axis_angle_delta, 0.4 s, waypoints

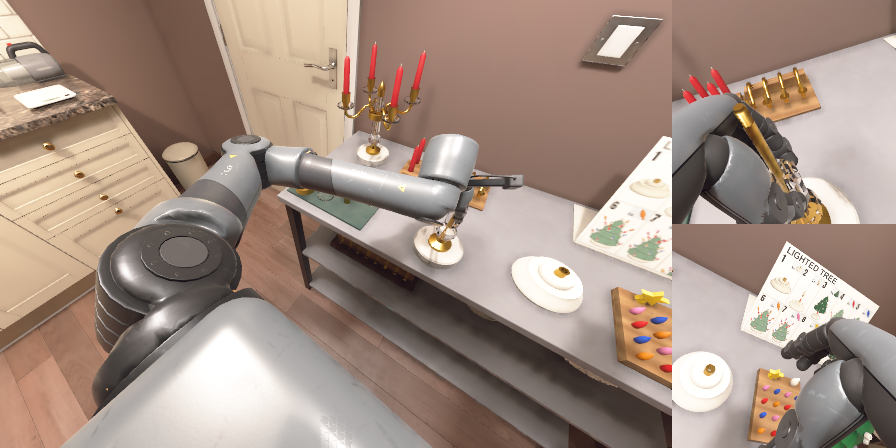R 491 -257 329, 1 1 -100, 97 -26 0, 96, tips 17 -13 122, 29 106 123, 6 107 125, -18 107 121. L 570 39 158, 8 -33 -94, -97 -24 0, 24, tips 17 -25 123, 25 -64 125, 6 -67 125, -14 -42 56. Base. Head 38 50. Camera 111 47 540, 51 39 -77, 61 -79 0

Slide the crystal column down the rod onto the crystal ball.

right position: 0.0 0.0 0.0
left position: 0.0 -0.1 -0.5; rotation: -0.28 -0.96 0.00 0.3; gripper: 0.9; thumb: 0.1 -1.7 -0.4; index: 0.0 0.6 -0.2; middle: 0.0 1.0 -0.3; ring: 0.0 0.1 0.1
base: 0.0 0.0 0.0
